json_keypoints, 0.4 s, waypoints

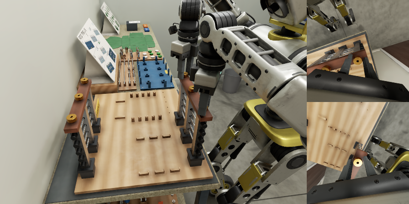R 351 -36 1099, 0 0 -100, -80 -60 0, 34. L 349 167 1100, 0 0 -100, 53 85 -1, 34. Base. Camera 538 584 1419, -10 -82 -57, -99 12 -1
{"right": {"points": [350.6, -36.2, 1219.0, 371.9, -20.3, 1099.0, 329.2, -52.7, 1099.0]}, "left": {"points": [349.3, 167.3, 1219.8, 363.0, 189.5, 1099.6, 334.6, 144.1, 1099.9]}, "base": [0.0, 0.0, 0.000]}

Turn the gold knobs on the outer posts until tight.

{"right": {"points": [350.7, -37.7, 1232.0, 372.0, -21.7, 1111.9, 329.3, -54.1, 1112.0]}, "left": {"points": [349.7, 169.3, 1232.3, 363.5, 191.5, 1112.2, 334.9, 146.2, 1112.5]}}
